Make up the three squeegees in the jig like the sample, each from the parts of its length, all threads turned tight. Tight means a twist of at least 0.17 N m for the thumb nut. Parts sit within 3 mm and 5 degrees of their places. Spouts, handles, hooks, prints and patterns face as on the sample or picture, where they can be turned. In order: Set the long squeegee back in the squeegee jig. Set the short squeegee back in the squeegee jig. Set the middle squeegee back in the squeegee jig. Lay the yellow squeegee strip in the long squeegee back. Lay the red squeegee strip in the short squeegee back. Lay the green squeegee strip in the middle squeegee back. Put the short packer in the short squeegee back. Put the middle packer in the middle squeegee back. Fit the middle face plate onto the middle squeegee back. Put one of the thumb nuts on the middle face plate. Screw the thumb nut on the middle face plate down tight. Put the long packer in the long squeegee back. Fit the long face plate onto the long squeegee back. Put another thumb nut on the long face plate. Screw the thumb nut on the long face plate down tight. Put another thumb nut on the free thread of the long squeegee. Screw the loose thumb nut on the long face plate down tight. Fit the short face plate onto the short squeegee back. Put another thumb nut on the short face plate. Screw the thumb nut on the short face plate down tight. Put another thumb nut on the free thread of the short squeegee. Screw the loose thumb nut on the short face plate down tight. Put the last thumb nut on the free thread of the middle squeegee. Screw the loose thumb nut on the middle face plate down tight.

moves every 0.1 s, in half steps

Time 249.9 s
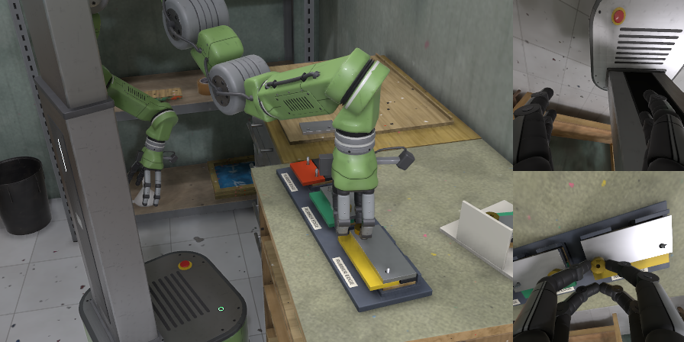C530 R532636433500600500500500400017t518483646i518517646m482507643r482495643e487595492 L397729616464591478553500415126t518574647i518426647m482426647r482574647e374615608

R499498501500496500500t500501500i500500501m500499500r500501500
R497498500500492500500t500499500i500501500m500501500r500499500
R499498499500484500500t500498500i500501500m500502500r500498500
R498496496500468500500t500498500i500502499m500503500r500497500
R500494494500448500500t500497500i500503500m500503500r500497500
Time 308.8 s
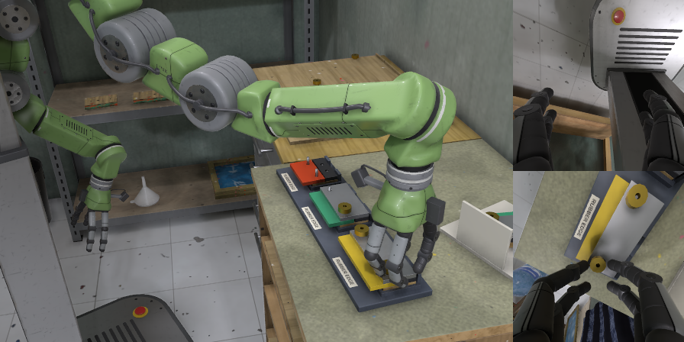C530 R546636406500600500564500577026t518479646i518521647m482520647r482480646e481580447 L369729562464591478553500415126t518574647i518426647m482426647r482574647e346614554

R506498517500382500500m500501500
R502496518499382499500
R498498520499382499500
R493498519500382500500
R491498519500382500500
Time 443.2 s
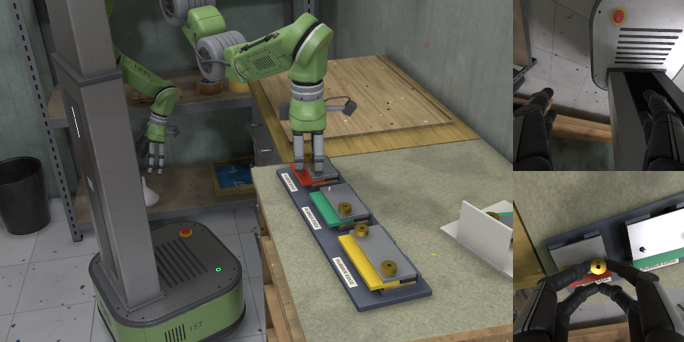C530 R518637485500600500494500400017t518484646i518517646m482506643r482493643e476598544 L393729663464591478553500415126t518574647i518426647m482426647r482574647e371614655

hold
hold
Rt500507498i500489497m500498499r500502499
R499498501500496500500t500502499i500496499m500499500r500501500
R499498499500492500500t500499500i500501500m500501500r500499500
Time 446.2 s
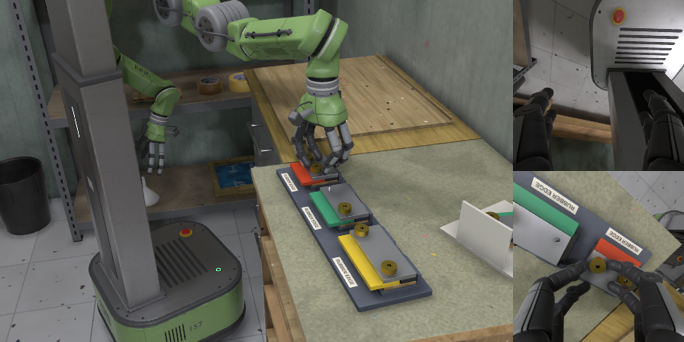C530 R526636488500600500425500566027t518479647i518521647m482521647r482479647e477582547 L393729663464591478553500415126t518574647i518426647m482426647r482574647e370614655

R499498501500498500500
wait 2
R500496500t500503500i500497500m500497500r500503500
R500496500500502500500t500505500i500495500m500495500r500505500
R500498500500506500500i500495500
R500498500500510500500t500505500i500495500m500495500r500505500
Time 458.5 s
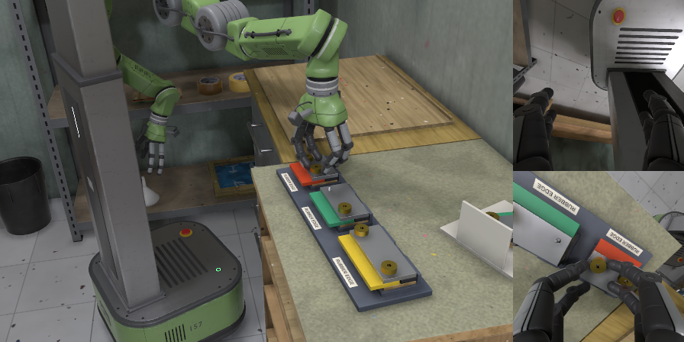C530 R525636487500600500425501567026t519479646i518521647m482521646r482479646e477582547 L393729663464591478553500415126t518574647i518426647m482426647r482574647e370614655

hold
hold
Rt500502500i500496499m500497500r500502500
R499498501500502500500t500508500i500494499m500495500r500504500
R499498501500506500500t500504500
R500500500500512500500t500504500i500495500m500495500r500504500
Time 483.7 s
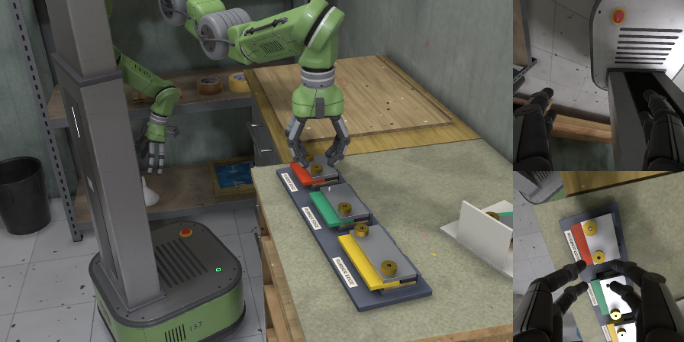C530 R523629480500600500600500500034t519475646i518525647m482525647r482476647e479585540 L393729663464591478553500415126t518574647i518426647m482426647r482574647e371614655

B493486500
B485472500
B480462500
B480462500
B485470500
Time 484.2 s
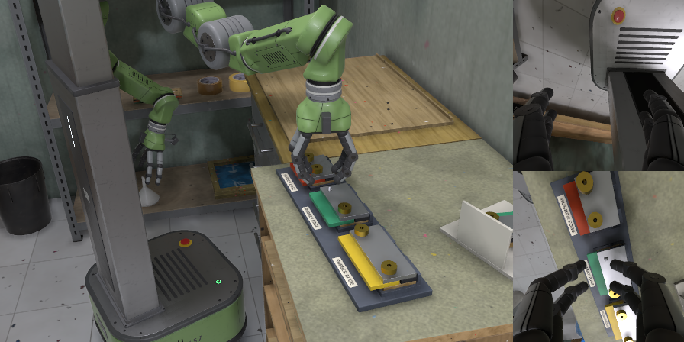C530 R524629461500600500600500500034t519475646i518525647m482525647r482476647e480585525 L394729645464591478553501415126t518574647i518426647m482426647r482574647e371614640

B492485500
hold
hold
hold
hold
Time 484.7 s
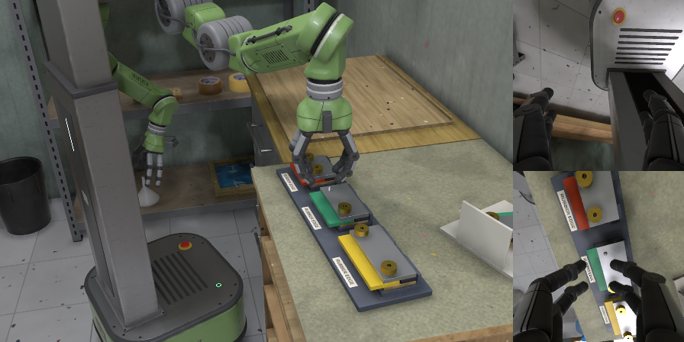C530 R524627462500600499600500500034t519475646i518525647m482525647r482476647e480585522 L394730645464591477553499415126t518574647i518426647m482426647r482574647e372614635

hold
hold
hold
hold
hold
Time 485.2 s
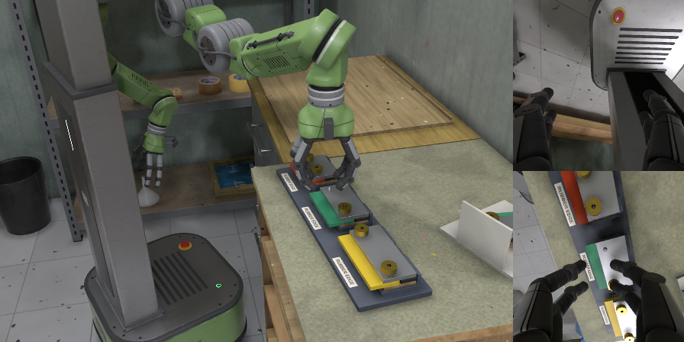C530 R524629460500600500600500500034t519475646i518525647m482525647r482476647e480585521 L394729643464591478553500415126t518574647i518426647m482426647r482574647e372614635

hold
R502498507500498500500
R505500513500494500500
R512498534500486500500
R518496559500478500500
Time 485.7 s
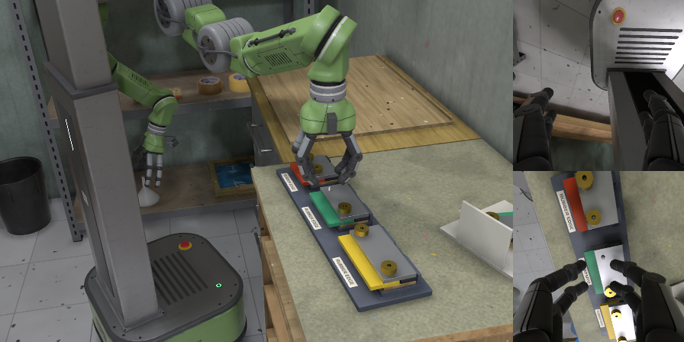C530 R526629465500600500600500507034t519475646i518525647m482525647r482476647e480585523 L394729643464591478553500415126t518574647i518426647m482426647r482574647e372614636

R526492591500468500500
R531492615500460500500
R536492631500452500500
R536494636501450501500e483494573 Le500500500
R532494638501450501500e482492568
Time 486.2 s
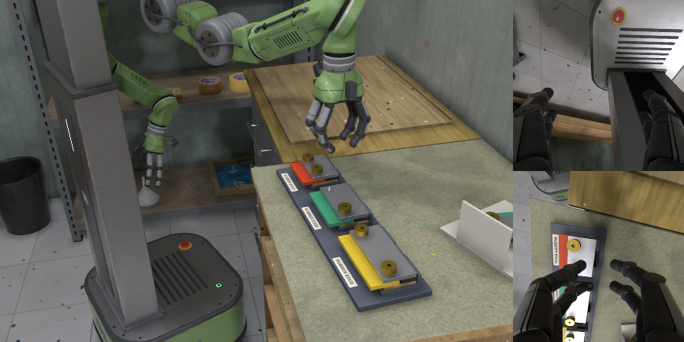C530 R534627495500600499590500544034t519475646i518525647m482525647r482476647e478587540 L394729643464591478553500415126t518574647i518426647m482426647r482574647e372614636

R527496639501450501500e477488564 Le501500501
R525496642503450500500e475490561
R523500644503450500500e476492554 Le503500500
R520500644501450499500
R518502644501450501500
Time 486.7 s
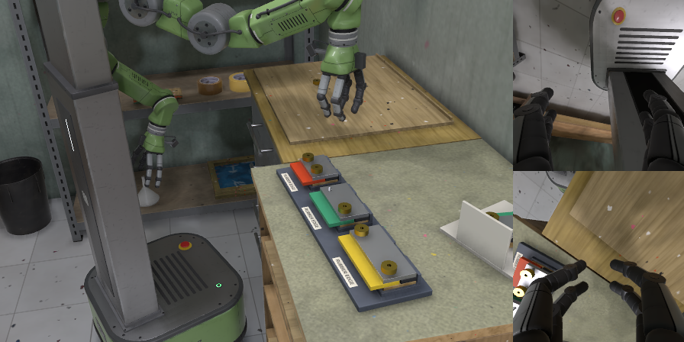C530 R541627532500600499562501579034t519475646i518525647m482525647r482476647e471586556 L394729643464591478553500415126t518574647i518426647m482426647r482574647e372613636

R513502645501450501500
R510504643503450500500
R508506643503450500500
R505508643503450500500
R502510643503450500500
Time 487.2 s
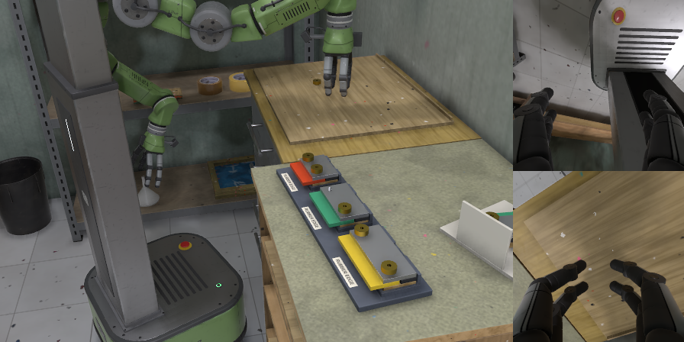C530 R543628568500600499522501598034t519475646i518525647m482525647r482476647e469587564 L394729643464591478553500415126t518574647i518426647m482426647r482574647e372613636

R499510643503450500500
R495512639503450500500
R493512637501450499500
R490514635501450499500e518500539
R489514628503452500500e519498541
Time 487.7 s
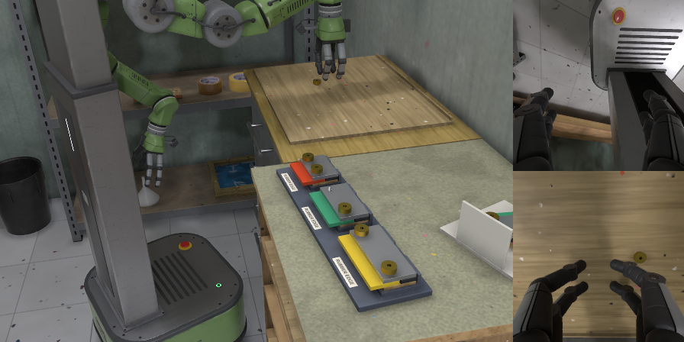C530 R542631604500600499477501597034t519475646i518525647m482525647r482476647e473588573 L394729644464591478553500415126t518574647i518426647m482426647r482574647e372613636

R487512612503458500500e518498539
R488512594503464500500
R492508570503474500500
R494504550503482500500
R496502527501490499500
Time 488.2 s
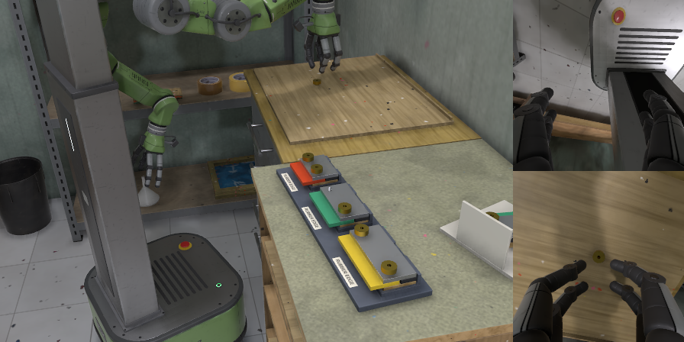C530 R540634623500600500454500589034t519475646i518525647m482525647r482476647e477588582 L394729644464591478553500415126t518574647i518426647m482426647r482574647e372613636

R497500511501494499500
R497500503
hold
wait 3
R498498496
hold
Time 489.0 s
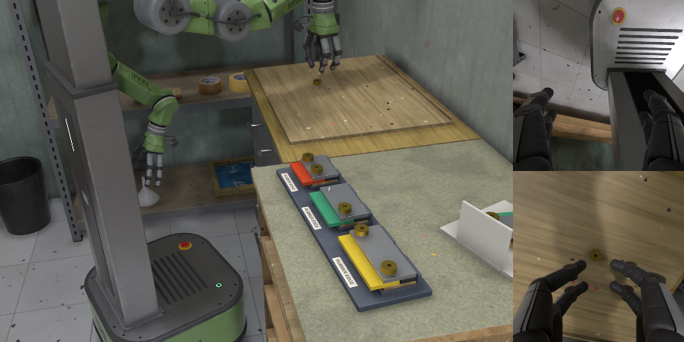C530 R540634624500600500452500588034t519475646i518525647m482525647r482476647e477588582 L394729644464591478553500415126t518574647i518426647m482426647r482574647e372614636

hold
hold
R497504497
R497508494
R498516493
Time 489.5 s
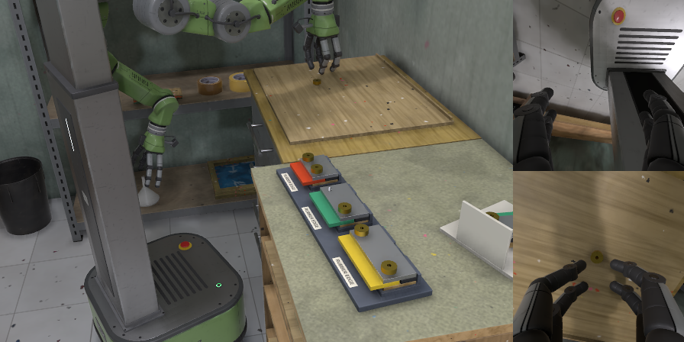C530 R540635623500600500452500588034t519475646i518525647m482525647r482476647e476588582 L394729644464591478553500415126t518574647i518426647m482426647r482574647e372614636

R500520494
R498526496
R499526499
R499526499
R499524499
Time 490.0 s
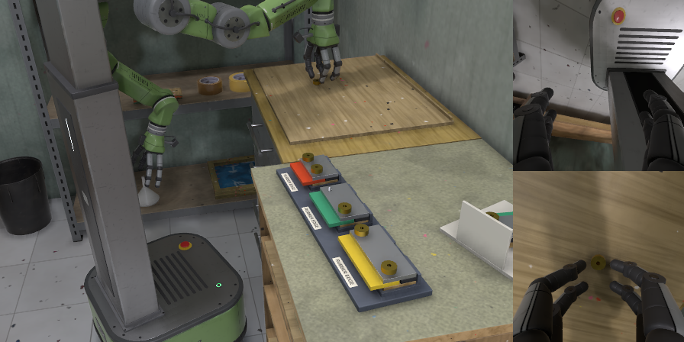C530 R540642623500600500452500588034t519475646i518525647m482525647r482476647e476591581 L394729644464591478553500415126t518574647i518426647m482426647r482574647e372613636

R499518499
R499510499
R499506499
hold
hold
Rt500505500i500494500m500495500r500506500
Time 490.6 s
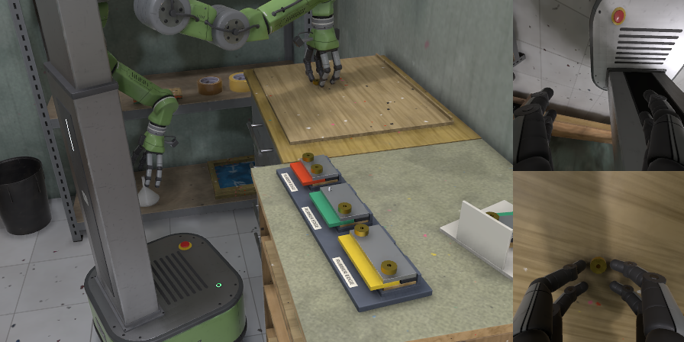C530 R540644623501600500452500588033t519475646i518525647m482525647r482476647e476593581 L394729644464591478553500415126t518574647i518426647m482426647r482574647e372613636

Rt500511500i500489500m500489500r500512500
Rt500511500i500488500m500488500r500512500
Rt500502500i500496499m500497499r500504499
Rt500503498i500492497m500495497r500505497
Rt500507496i500488494m500492495r500508495
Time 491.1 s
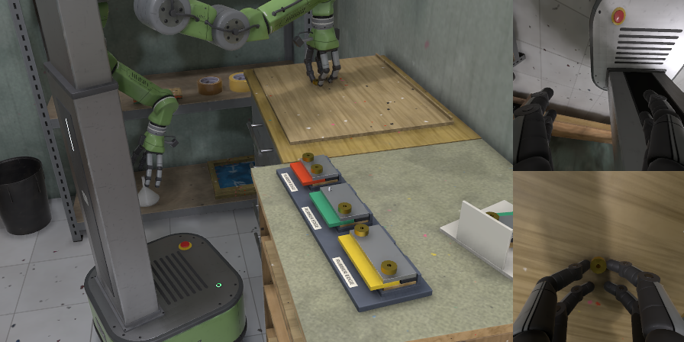C530 R540644623500600500452500588021t519482647i518519646m482515646r482486646e476593581 L394729644464591478553500415126t518574647i518426647m482426647r482574647e372614636

R499496499i500488495m500491496r500509496
R499484499t500509497i500488496m500492498r500508497
R497468500r500504499
R499454499
R498446496
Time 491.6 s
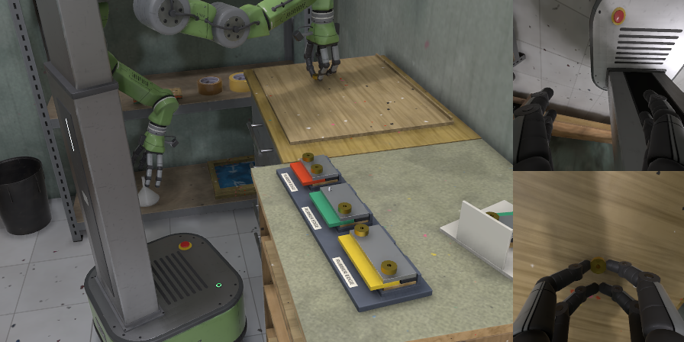C530 R540639623500600500452500588018t519483646i518517646m482507643r482493643e476591581 L394729644464591478553500415126t518574647i518426647m482426647r482574647e372614636

R500448489499496501500
R505458472499486501500
R510472446500476500500
R515482418500464500500
R519486391500454500500
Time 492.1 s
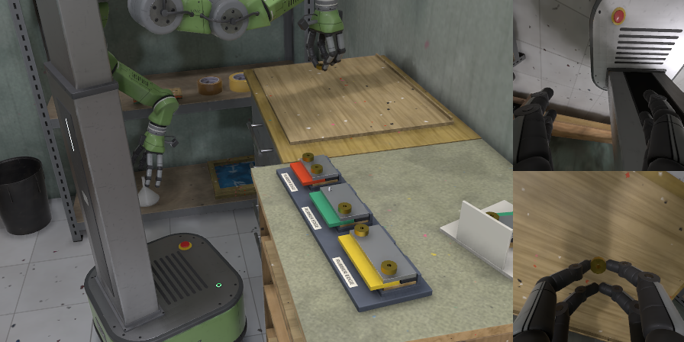C530 R542630612500600500439500579018t519483646i518517646m482507643r482493643e475585577 L394729644464591478553500415126t518574647i518426647m482426647r482574647e372614636

R517488372500446500500
R514488364497442500500e483492459
R509488360497440500500e488500464
R507490357497440500500e492506465
R502492356497440500500e494504466
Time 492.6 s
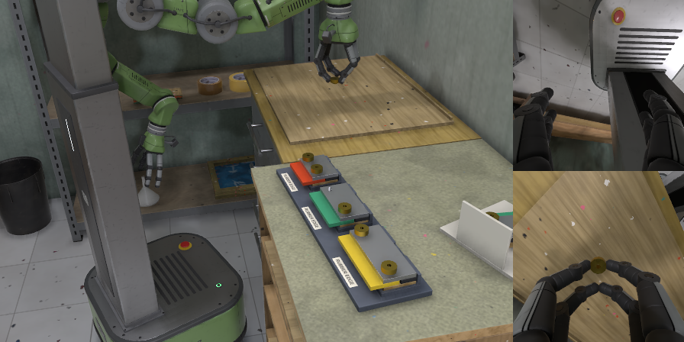C530 R545627578500600500408500539018t519483646i518517646m482507643r482493643e471584567 L394729643464591478553500415126t518574647i518426647m482426647r482574647e372614636

R498492357497440500500e496502469
R492494354497440500500e498498468
R488496353500440500500e501498467
R482498353500440500500e505496466
R478500355497440500500e506498464
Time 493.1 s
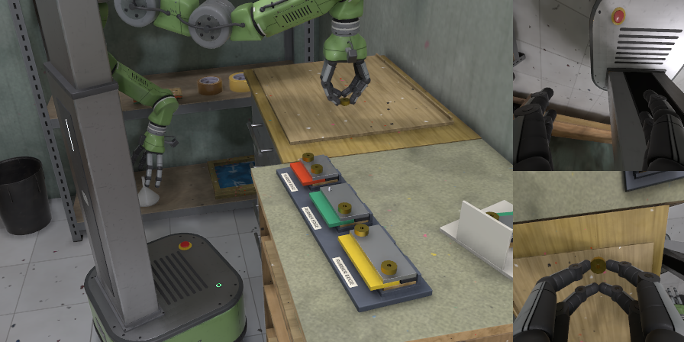C530 R544626544500600501400500492018t519483646i518517646m482507643r482493643e471584558 L394729643464591478553500415126t518574647i518426647m482426647r482574647e372614636

R473504355497438500500
R468504356497438500500e509492459
R463504359497440500500e510494454
R459506361497440500500
R456506364499442499500
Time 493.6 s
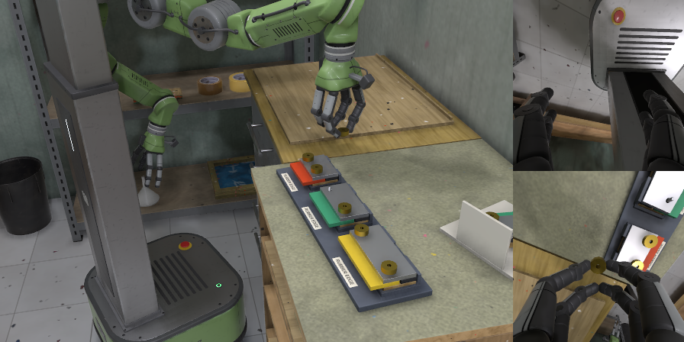C530 R534627504500600501422500438018t519483646i518517646m482507643r482493643e474581547 L394729643464591478553500415126t518574647i518426647m482426647r482574647e372614635

R452508368499442499500
R451508381497446500500
R455508399497454500500
R464506422497464500500
R473504444499472499500
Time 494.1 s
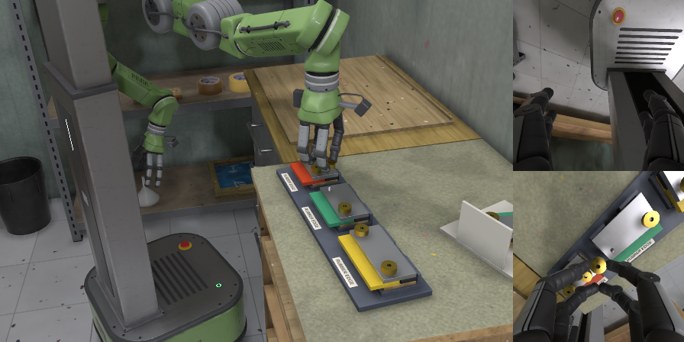C530 R523629475500600501456501410018t519483646i518517646m482507643r482493643e475577534 L394729643464591478553500415126t518574647i518426647m482426647r482574647e372614635

R481500465499482499500
R488500483497490500500
hold
R499498501
hold
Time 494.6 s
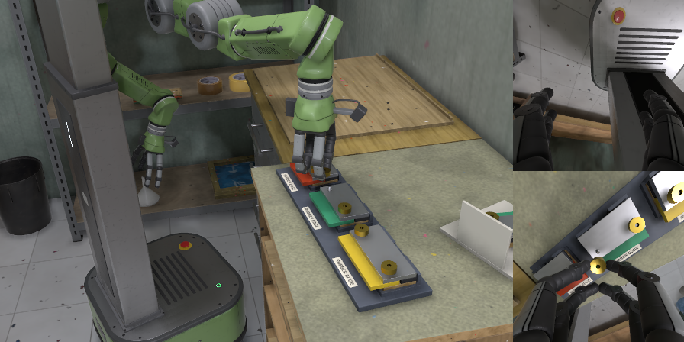C530 R520630470500600500464500407018t519483646i518517646m482507643r482493643e474576531 L394729643464591478553500415126t518574647i518426647m482426647r482574647e372614635

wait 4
R499498504
hold
hold
hold
R506502500
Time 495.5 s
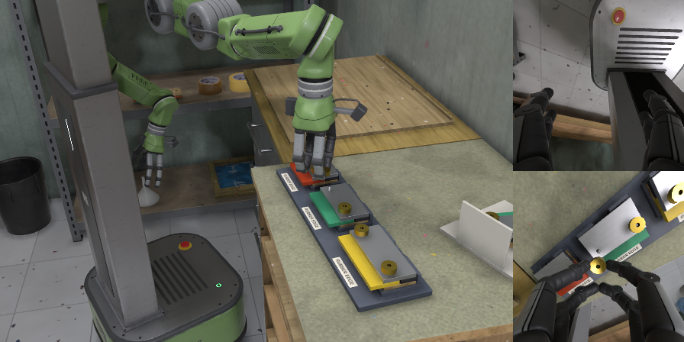C530 R521630470500600500464500407018t519483646i518517646m482507643r482493643e474576531 L394729643464591478553500415126t518574647i518426647m482426647r482574647e372614635

R511506497
R513514495
R510518496
R504520498
R501518501
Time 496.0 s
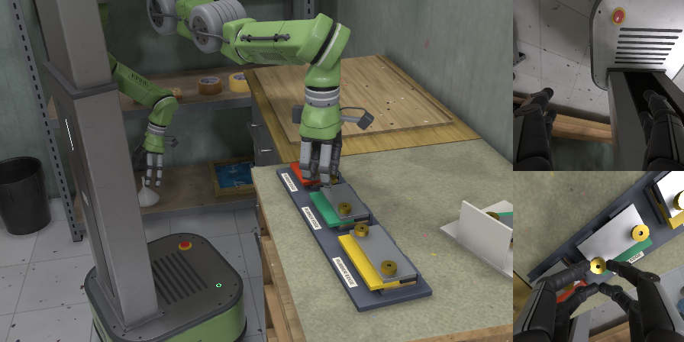C530 R523634469500600500464500407018t519483646i518517646m482507643r482493643e476578530 L394729643464591478553500415126t518574647i518426647m482426647r482574647e372614635

R499516501
R499510501
hold
hold
hold
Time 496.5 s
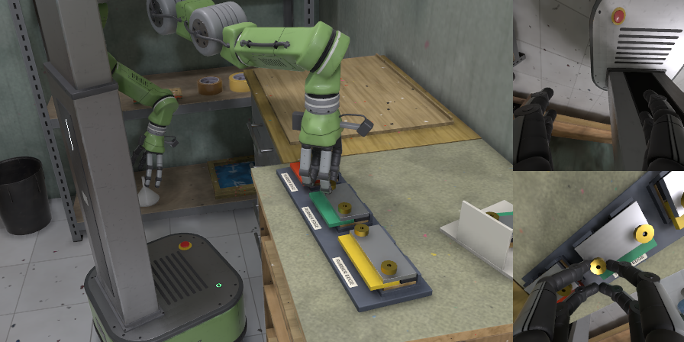C530 R523636469500600500464500407018t519483646i518517646m482507643r482493643e476579530 L394729643464591478553500415126t518574647i518426647m482426647r482574647e372614635

R500498503499514499500
R503498506499532499500
R504498510500556500500
R506498511501574499500
R510498510501594499500e504506501
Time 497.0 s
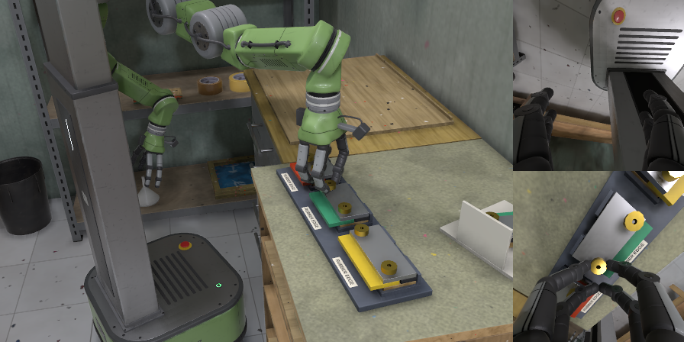C530 R524636470500600500433500426018t519484646i518517646m482507643r482493643e476581531 L394729643464591478553500415126t518574647i518426647m482426647r482574647e372614635

R513498510500606500500
R514498508500612500500
R517498505500614500500
R517500502500616500500
R516498498500616500500
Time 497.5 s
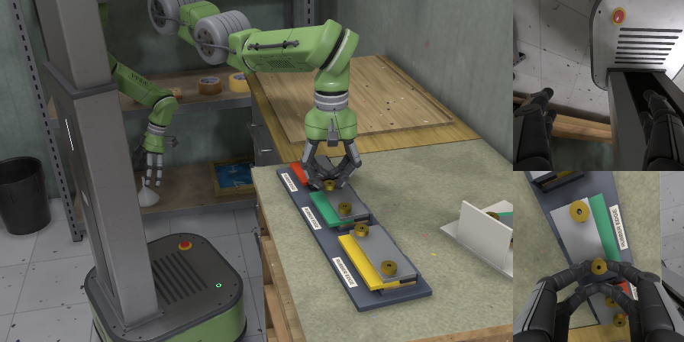C530 R528636472500600500401500515018t519484646i518518646m482507643r482493643e479584530 L394729643464591478553500415126t518574647i518426647m482426647r482574647e372614636

R515498495500614500500
R513498493500614500500
R510498490500614500500
R508498488500616500500
R505500486500616500500
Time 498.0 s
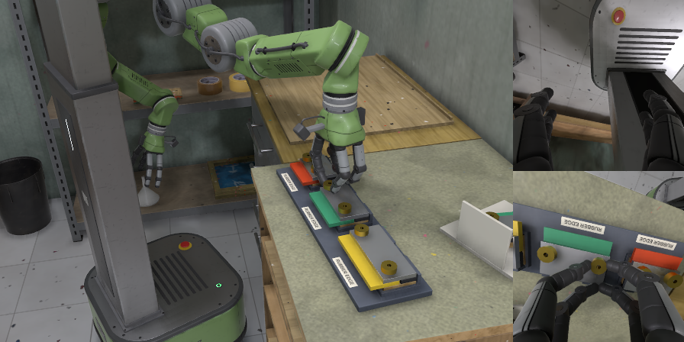C530 R531636469500600500461500592018t519484646i518518646m482507643r482493643e482587527 L394729643464591478553500415126t518574647i518426647m482426647r482574647e372614635

R502498486499616499500
R498498484499614499500
R494500486500614500500
R493500487500614500500
R488500489500614500500
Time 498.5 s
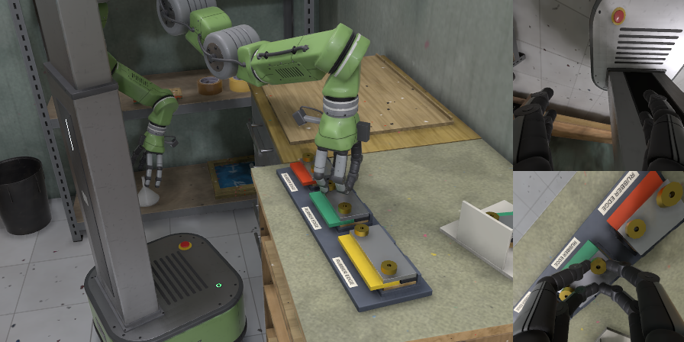C530 R531637465500600500559500581018t519484646i518517646m482507643r482493643e483590523 L394729643464591478553500415126t518574647i518426647m482426647r482574647e372614635

R486498492500614500500
R484498493500616500500
R484498496500616500500
R483500500500614500500
R483500503500614500500t500509496
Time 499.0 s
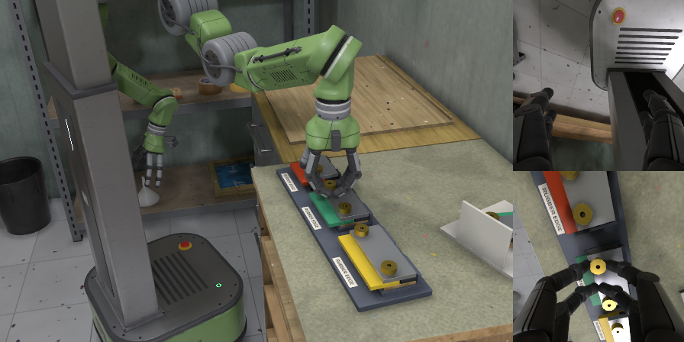C530 R527637463500600500600500492018t519483646i518517646m482507643r482493643e482593522 L394729643464591478553500415126t518574647i518426647m482426647r482574647e372614635

R485500507500614500500
R486498512500616500500
R488498513500616500500
R490500516500614500500
R493500516500610500500
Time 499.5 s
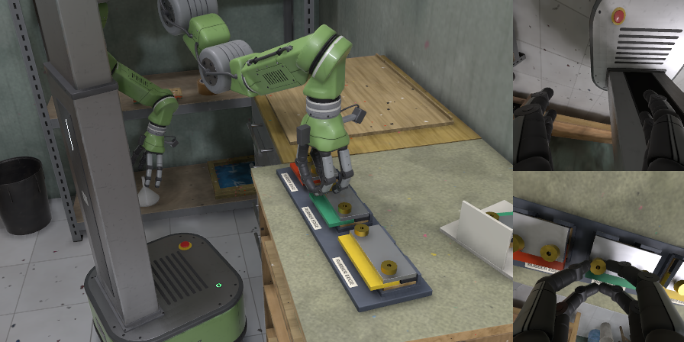C530 R523637466500600500544500410017t519483646i518517646m482507643r482493643e479598524 L394729643464591478553500415126t518574647i518426647m482426647r482574647e372614635

R496498516500592500500
R497498511500568500500
R499500507500536500500
R500498503
R500498503500502500500
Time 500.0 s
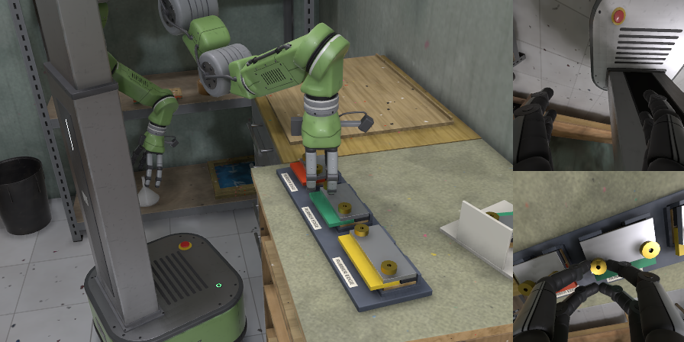C530 R523637468500600500495500400017t519484645i518517646m482507643r482493643e479600526 L394729643464591478553500415126t518574647i518426647m482426647r482574647e372614635

hold
hold
R500498500500498500500t500506498i500491497m500499499
R500498500500496500500t500502500i500497500m500499500r500501500
R500498500500492500500t500499500i500501500m500501500r500499500
R499498499500484500500t500499500i500501500m500501500r500498500
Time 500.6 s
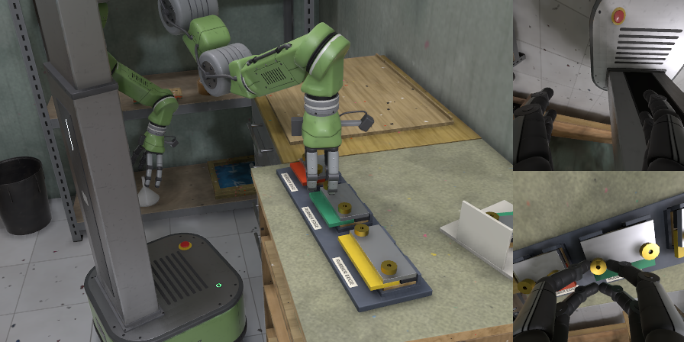C530 R523637468500600500499500400020t519482646i518518647m482508643r482493643e479600525 L394729643464591478553500415126t518574647i518426647m482426647r482574647e372614636

R500496497500468500500t500498499i500502499m500502500r500498500
R500494494500450500500i500502499m500503500r500497500
R501494490500420500500t500498500i500502500
R504496487500396500500t500499500
R510496487500386500500i500500501
